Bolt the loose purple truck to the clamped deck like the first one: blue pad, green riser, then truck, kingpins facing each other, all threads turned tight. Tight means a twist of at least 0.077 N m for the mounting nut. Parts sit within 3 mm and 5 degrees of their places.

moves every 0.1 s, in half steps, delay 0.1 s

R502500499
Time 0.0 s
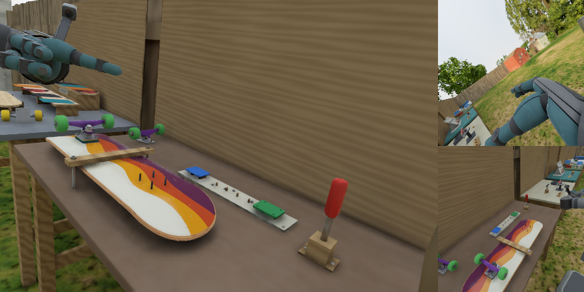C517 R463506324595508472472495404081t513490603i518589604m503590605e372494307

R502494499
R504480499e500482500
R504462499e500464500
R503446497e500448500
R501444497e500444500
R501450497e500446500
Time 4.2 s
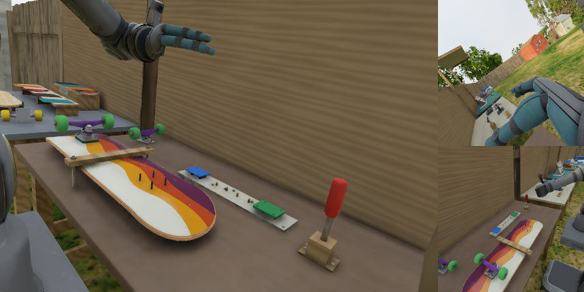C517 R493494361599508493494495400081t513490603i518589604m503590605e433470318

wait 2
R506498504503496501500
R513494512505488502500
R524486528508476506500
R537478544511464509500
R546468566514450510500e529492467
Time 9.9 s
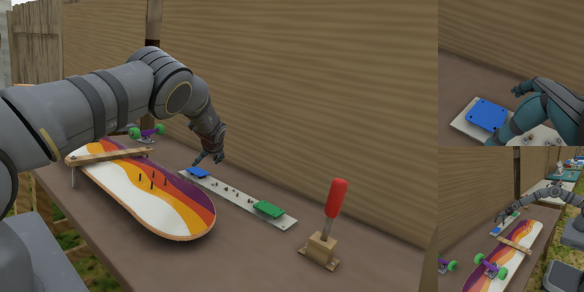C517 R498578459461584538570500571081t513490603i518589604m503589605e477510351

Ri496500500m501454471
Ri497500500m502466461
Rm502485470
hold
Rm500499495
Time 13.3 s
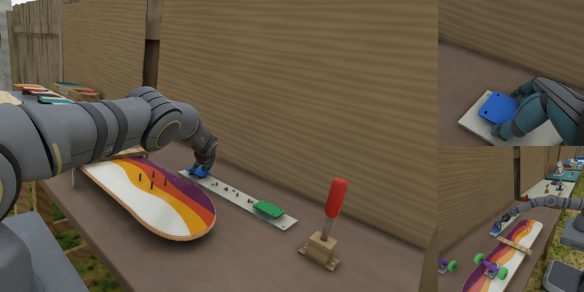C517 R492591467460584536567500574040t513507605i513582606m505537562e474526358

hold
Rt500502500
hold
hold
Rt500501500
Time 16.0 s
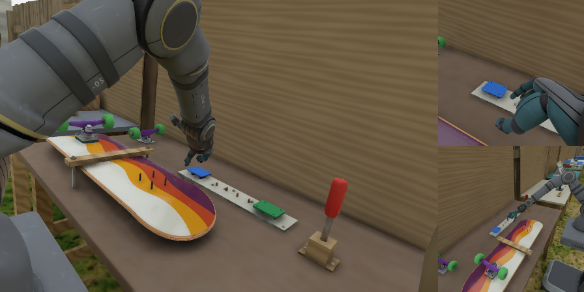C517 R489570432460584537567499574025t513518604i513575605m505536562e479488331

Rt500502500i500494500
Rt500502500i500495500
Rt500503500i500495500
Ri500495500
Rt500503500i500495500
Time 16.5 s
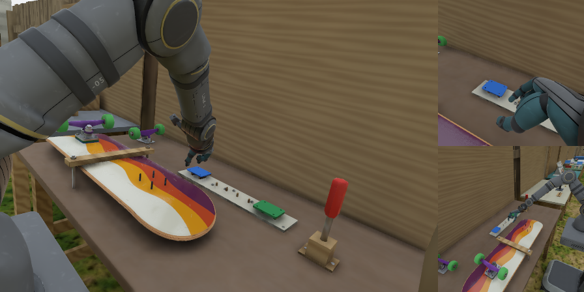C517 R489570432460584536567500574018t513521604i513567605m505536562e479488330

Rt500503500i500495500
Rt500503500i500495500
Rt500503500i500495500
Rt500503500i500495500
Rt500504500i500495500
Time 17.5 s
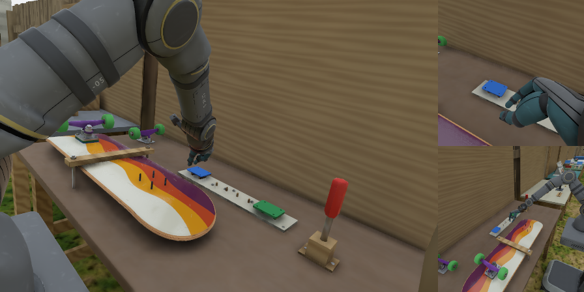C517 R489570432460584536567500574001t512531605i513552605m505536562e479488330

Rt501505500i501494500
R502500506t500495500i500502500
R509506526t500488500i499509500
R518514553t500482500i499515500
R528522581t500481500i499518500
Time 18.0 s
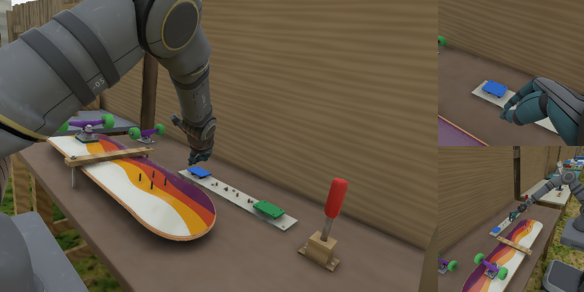C517 R489570433460584536567500574001t513530605i513550606m505536562e479489331

R534526598t500481500i500518500
R537528608502500499500t500481499i500518499
R537528606t500485499i500514499
R532526593
R525520572t500496500
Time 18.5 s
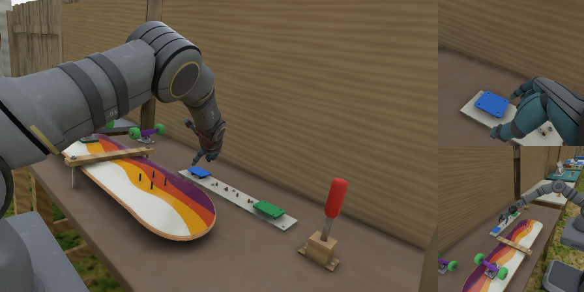C517 R496576453459584536567500575042t513502604i512577605m505536562e480505346

R515512543
hold
R504500505
hold
hold
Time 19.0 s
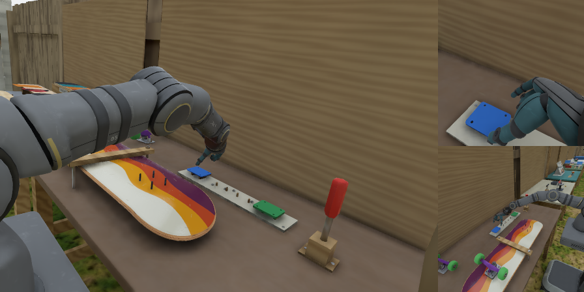C517 R499579463460584536567500575048t513498604i512581605m505536562e478517354

R498500501t500501500i500499500
R487514511
R475530519501500502500
R471544525
R474550522501498502500
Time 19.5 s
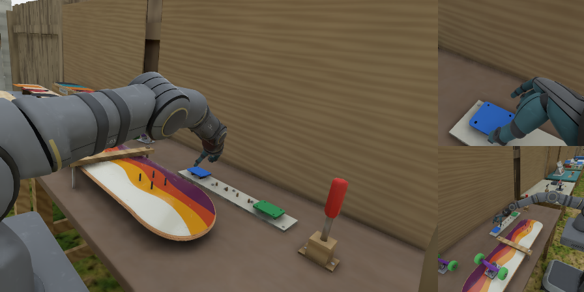C517 R497582465459584537567500574047t513499604i512580605m505536562e476520355

R484546514
R491540505
R498526501
hold
hold
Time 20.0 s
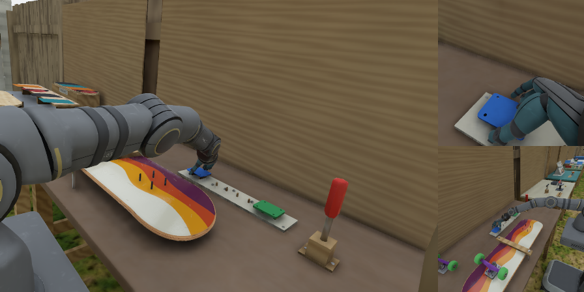C517 R494590467459583536566500575046t513499604i512580605m505536562e474529358

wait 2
Rt500505500i500494500
hold
Rt500505500i500494500
Rt500504500i500494500
Rt500504500i500494500
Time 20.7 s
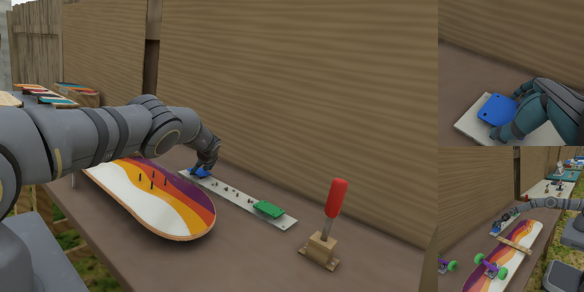C517 R494590467459583536566500575039t513503604i512574605m505536562e474529358

Rt500504500i500494500
Rt500502500i500497500
Rt500506500i501493500m500500498
Rm500500497
Rt501508500i501492500
Rm500500497
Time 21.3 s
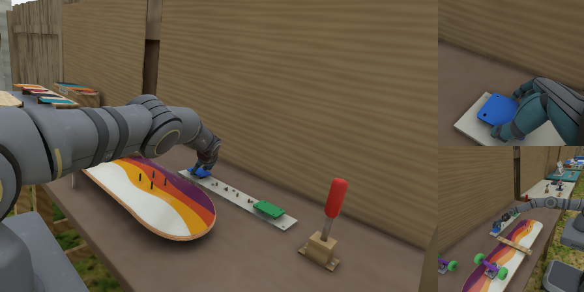C517 R494590467459583536566500575035t513505604i513570605m505536560e474529358

hold
Rm500500497
hold
R501494497
R500474494m500501498
R499452485
R496436459
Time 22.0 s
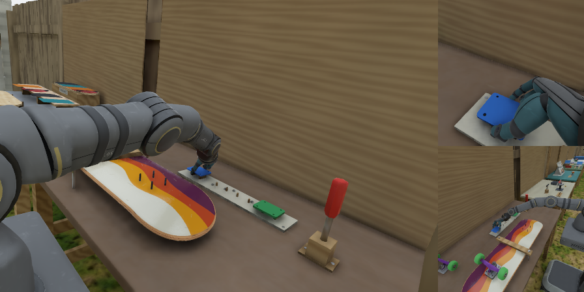C517 R494588467459583537566500575035t513505604i513570605m505537555e474528358

R493434426
R489440396
R488446379498500501500
R485450372
R485452372498500501500
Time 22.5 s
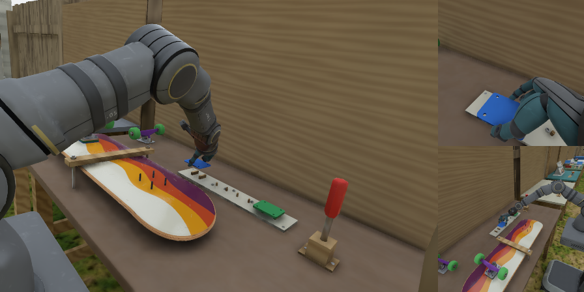C517 R492576450459583537567500575036t513505604i513570605m505537555e479503346

R484458370
R484462370
R484472370
R484478368500500500500
R484488370
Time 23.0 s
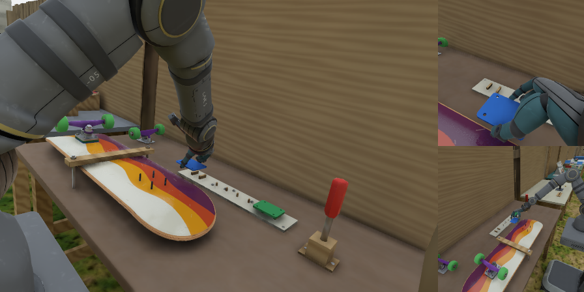C517 R489568422459583537567500574036t513505604i513570605m505537555e481485324

R486494376
R489498394
R490498417
R495498449
hold
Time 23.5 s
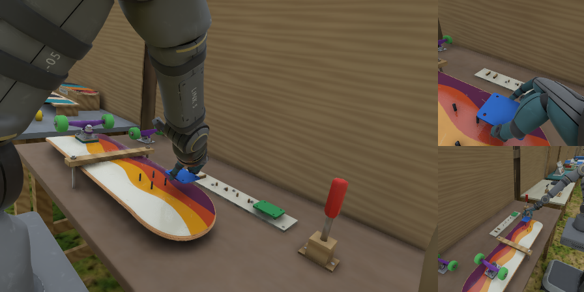C517 R486567399460584538567499574036t513505604i513570605m505537555e480479302

hold
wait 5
R503500501
hold
hold
hold
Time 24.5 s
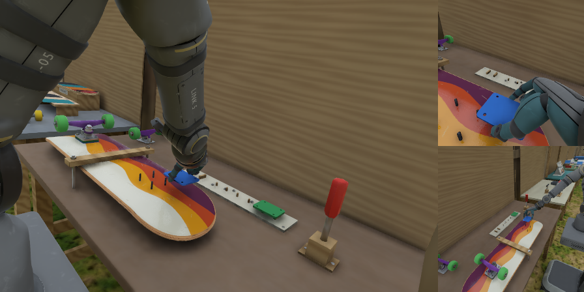C517 R486567398459583537567500574036t513505604i513570605m505537555e480479299

R478502510
R453504518499500498500
R433506526
R428506529
R428506529499500498500
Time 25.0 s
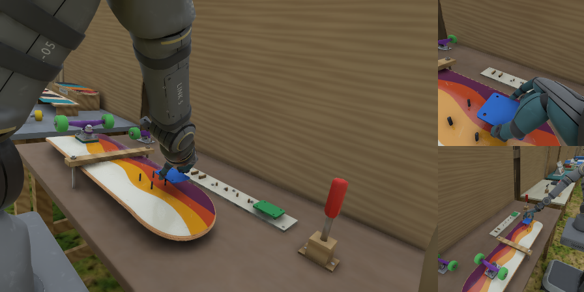C517 R478568401460584537567499574036t513505604i513570605m505537555e477477304

R431506528
R448512520
R470518512
R489518504
hold
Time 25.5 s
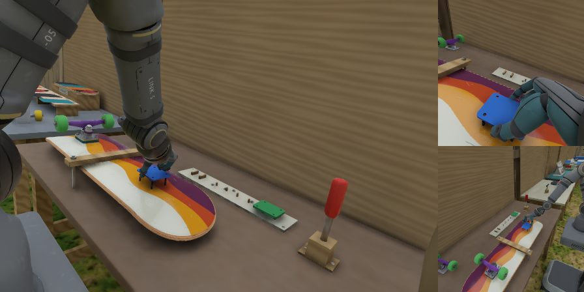C517 R467570405461584537567499574036t513505604i513570605m505537555e469475314

hold
hold
hold
R503502501499500498500
R503506501
R503512501
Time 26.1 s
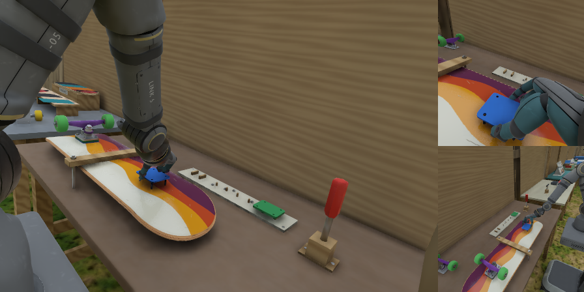C517 R466572405461584537567499574036t513505604i513570605m505537555e470475315

R502516499
R502518499
R502518499
R502514499
hold
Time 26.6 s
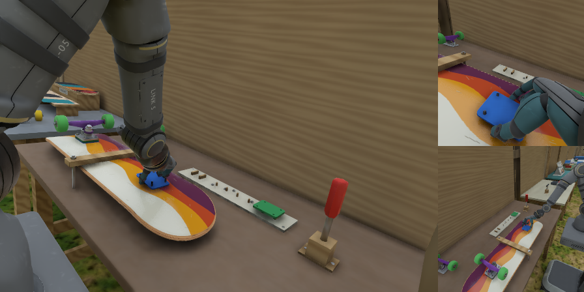C517 R467575405461585536567499574036t513505604i513570605m505537555e472477317

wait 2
Rt500506500i500495500
Rt500502500i500498500
Rt500499500i500501500
Rt500499500i500501500
Rt500498500i500502500
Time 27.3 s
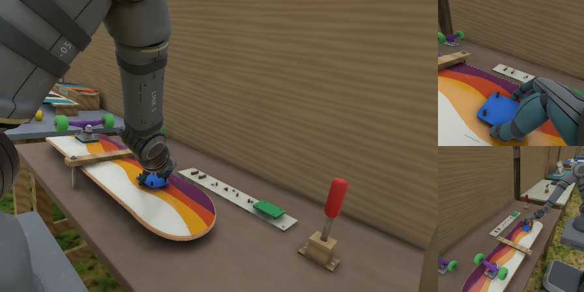C517 R467576405461585536567499574037t514504604i513570605m505537554e472477318

Rt500497500i500502500
Rt500495500i500506500m500500501
Rt499496500m500501503
Rt499499500m500499507
Rt499502500m500499507
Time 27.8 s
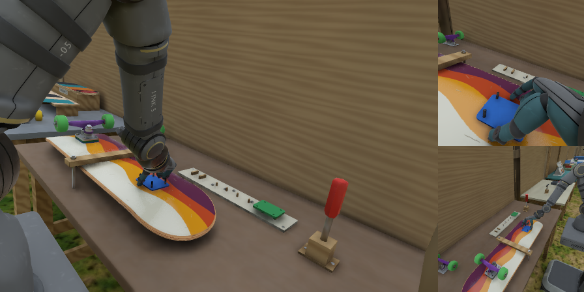C517 R467576405461585536567499574045t513499604i513576605m505538555e472477318

Rm500500505
Rm500501506
hold
hold
R503478501t500497500i500504500
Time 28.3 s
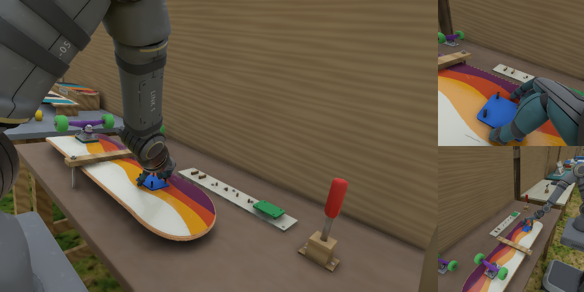C517 R466575405462585536567498574043t513501604i513577605m505537564e472477318

R509456501t500496500m500500501
R532442501t500497500m500500499
R561446500500502500500t500499500m500500497
R594464503
R614482505497502499500
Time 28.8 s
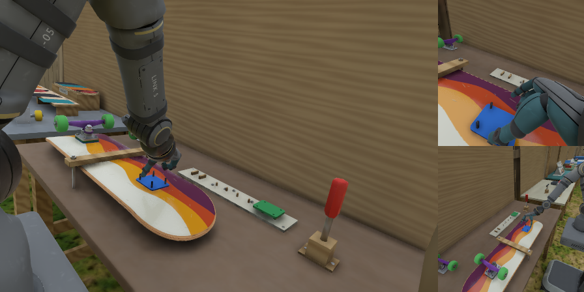C517 R471568406462585537567499574049t513497604i513581605m505537564e469474312

R627494505
R631500505497502497500
R633500505
R631500505497502497500
R630500503
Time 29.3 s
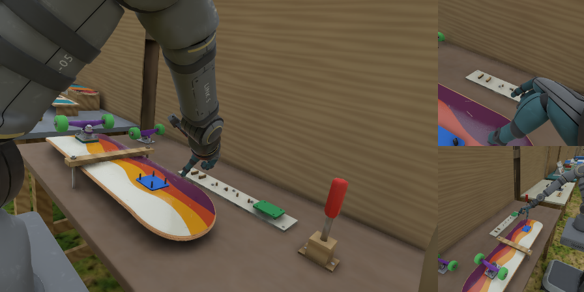C517 R496565407463586535568499573049t513498604i513581605m505537563e481481308

R628502504497502497500
R628508504
R628516504499502496500
R627526505
R623534506499502496500
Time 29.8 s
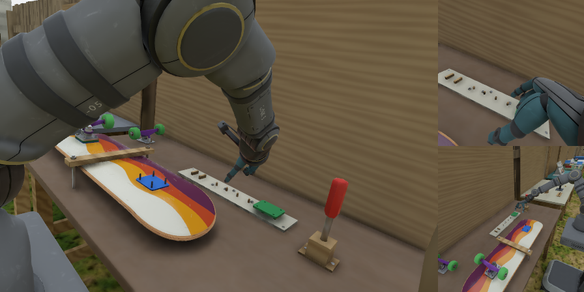C517 R524567408464587534569500573049t513498604i513581605m505537563e493493308

R618542504497502497500
R611546504
R594542503
R573534502499502498500
R543520502
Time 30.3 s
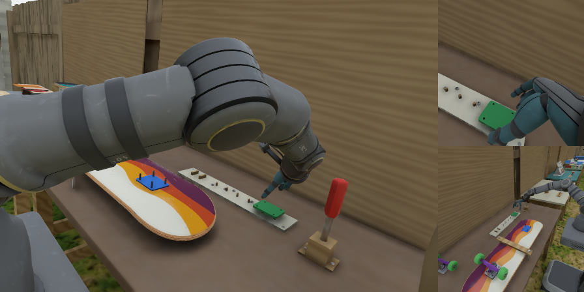C517 R549575409466588533569500572049t513498604i513581605m505537563e502510314

hold
R506500500
hold
hold
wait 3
R498498501
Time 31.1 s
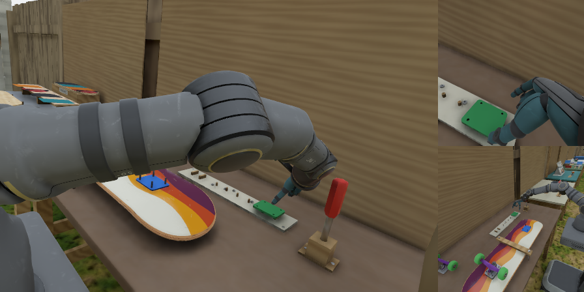C517 R554578409467588533570500572049t513498604i513581605m505537563e503516317

hold
hold
hold
R485516512494498496500t500501500
R472532524489496491500t500505501i500496501m500499499
R464548531488494489500t500501500i500499500
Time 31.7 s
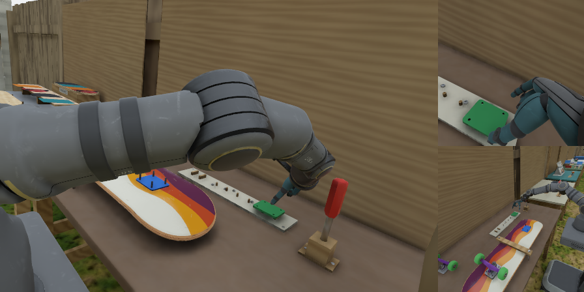C517 R553579410467589532569500572048t513498604i513581605m505537563e503515317

R468552530489494491500
R479550518
R491542510
R499526503
R500512500
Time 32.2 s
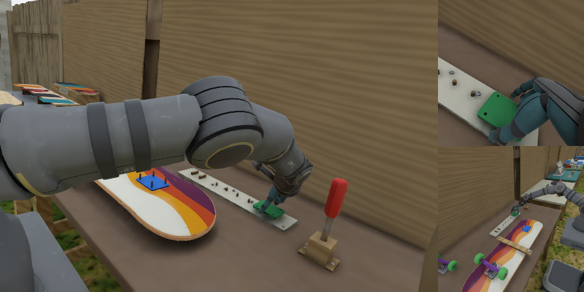C517 R548589414471592525567501574047t512499604i513580605m505536562e501517324

hold
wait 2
Rt500503500i500498500
Rt500505500i500495500
Rt500505500
Rt500505500i500496500
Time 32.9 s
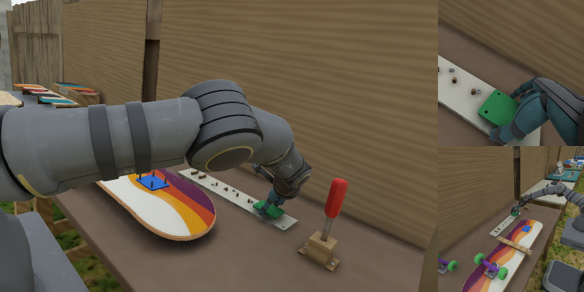C517 R548590414471592525567501574042t512502604i513577605m505536562e501518324

Rt500504500i500496500
Rt500504500i500496500
Rt500504500i500496500
Rt500501500i500499500
Rt500504500i500495500m500500499
Rt501507500i501492500m500500497
hold
Rt501509500i501491500m500500497
Rm500500497
hold
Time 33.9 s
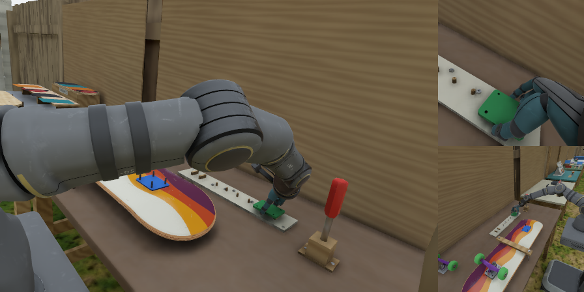C517 R548590414471592525567501574034t513507605i513571606m505536558e501518324

Rm500500497
hold
hold
Rm500501498
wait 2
R497474499e499486492
R490450497e497468486
R472426493
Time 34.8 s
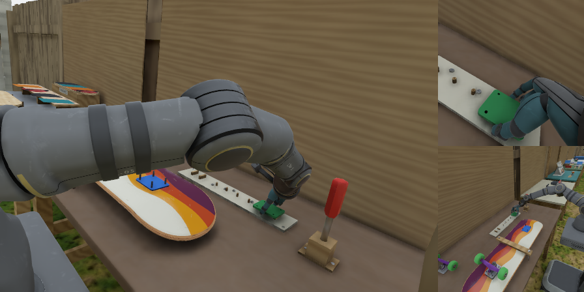C517 R548590414471592525567501574035t513507605i513571606m505537554e501518324

R447418489
R424416482499500498500
R408422479
R394434475
R385450472
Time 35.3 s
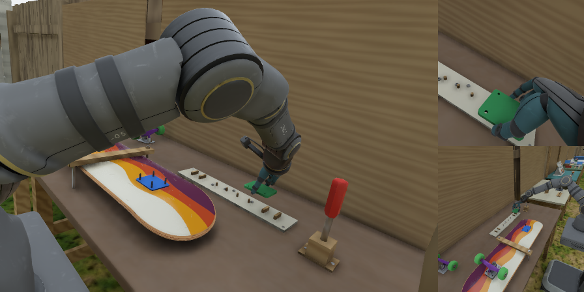C517 R536573412472593525567500574035t513507605i513571606m505537554e496500317

R378468471
R375484469500498500500
R373494470
R373498470500500500500
R378500471500500500500
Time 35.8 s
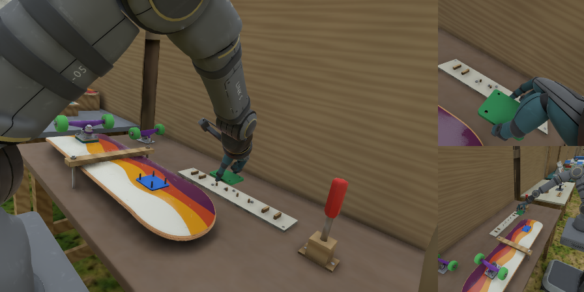C517 R511566406473593525567500574035t513507605i513571606m505537554e482482312

R385500472
R403502477
R424500482
R456500490
R480500496
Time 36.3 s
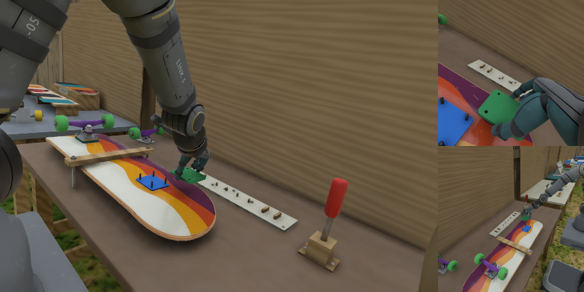C517 R488566400473593526567499574035t513507605i513571606m505537554e466473311

R496500499
hold
hold
hold
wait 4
R479502507
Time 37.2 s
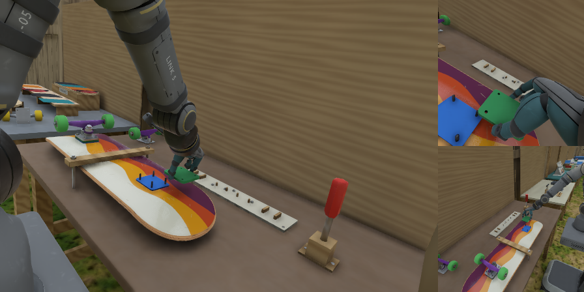C517 R485566400473593525567500574035t513507605i513571606m505537554e464472311

R456504513
R434506519498500501500
R429506521
R429504521
R433504519
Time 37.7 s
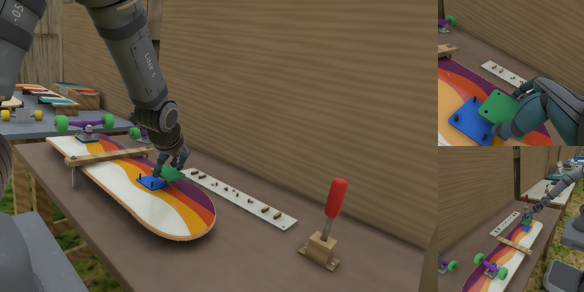C517 R475568403472593525567500574035t513507605i513571606m505537554e457471316

R450512513
R471518508499500498500
R490516501
hold
R500502500
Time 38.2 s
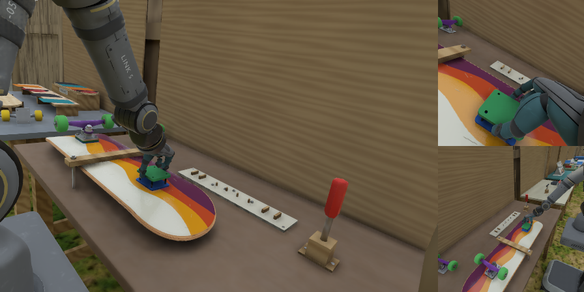C517 R466570405473593524567500574035t513507605i513571606m505537554e450471320

hold
hold
R502500499
R502502499501502502500
R501504497499502503500
R501510497499502504500
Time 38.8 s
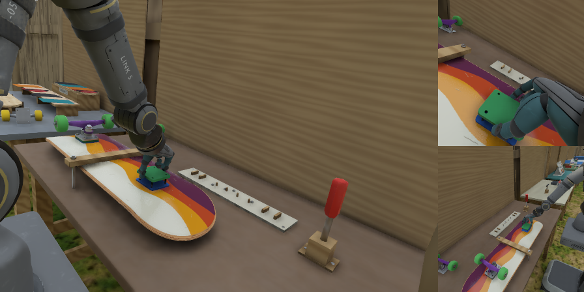C517 R466571405473593525568500574035t513507605i513571606m505537554e450471321

R501514497499500503500
R502518499
R502520499
R500518500
hold
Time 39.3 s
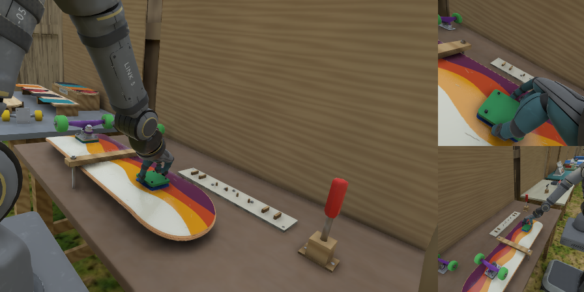C517 R466574405472593524568502573035t513507605i513571606m505537554e451472323

hold
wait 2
Rt501504500i500496500
Rt500499500i500499500
Ri500501500
Rt500498500i500502500
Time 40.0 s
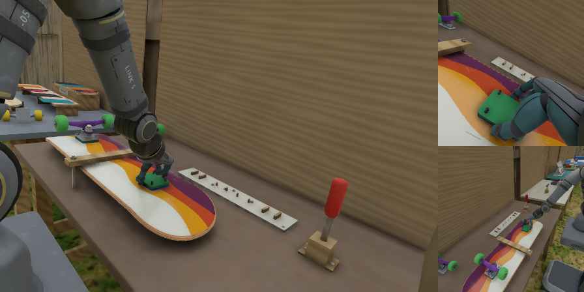C517 R466575405472593524568502573036t513506605i513572606m505537554e452472324

Rt500498500i500502500
Rt500497500i500503500
Rt500497500i500503500m500500502
Rm500500505
Rm500499506
Rt500499500i500501500m500499506
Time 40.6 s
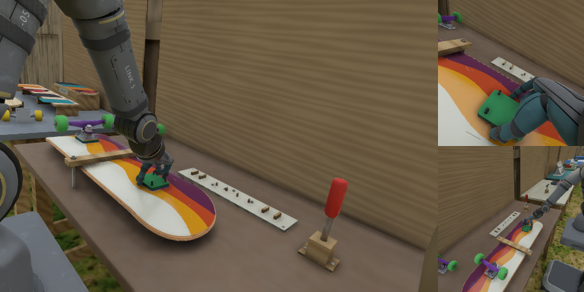C517 R466575405472593524568502573042t513502605i513576606m505537556e452472324

Rm500500504
hold
hold
R503474501
R506446504
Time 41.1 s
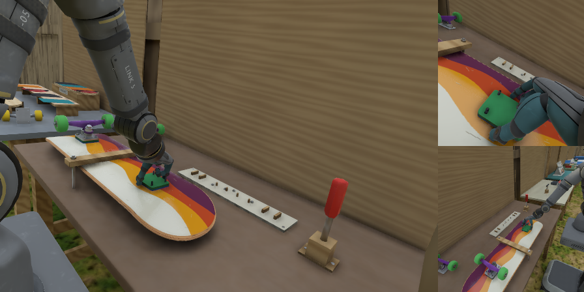C517 R466575405472593524568502573043t513501605i513577606m505537562e452472324

R519424519
R536418536
R554422558
R565428571
R571434575
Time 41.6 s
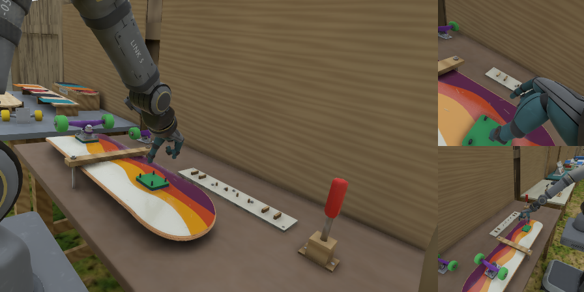C517 R472560412472593524568502573043t513501605i513577606m505537562e450470319

R571436575
R565444566
R553454554
R533470535
hold
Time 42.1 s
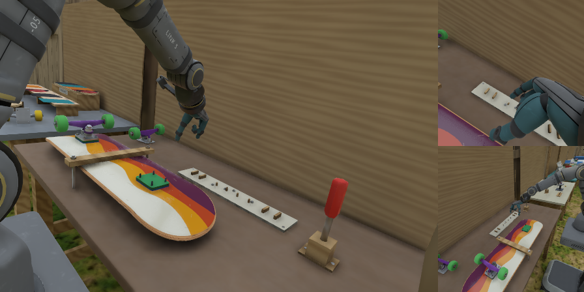C517 R485548426472593524568502574043t513501605i513577606m505537562e455474327

hold
hold
hold
B500501500
B500505500
B501512500
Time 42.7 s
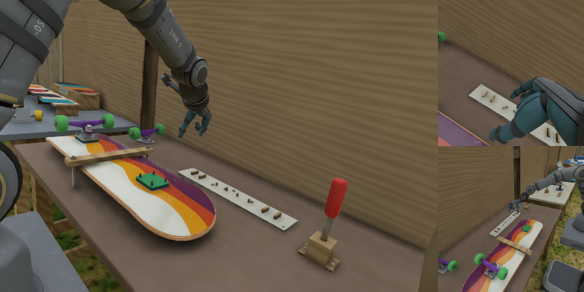C517 R486547428472593524568502573043t513501605i513577606m505537562e456475328

B501519500
B501525500
B501530500
B502536500
B502541500
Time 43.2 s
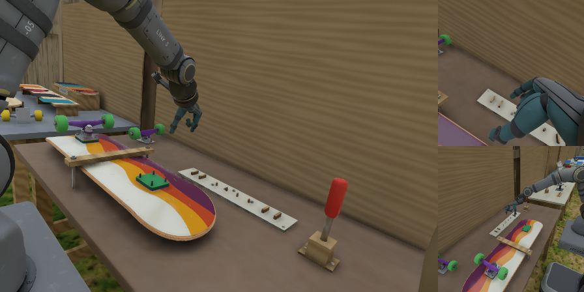C517 R478547436472593524568502573043t513501605i513577606m505537562e448475335

B503547500
B503552499
B503557499
B503560500
B503564500
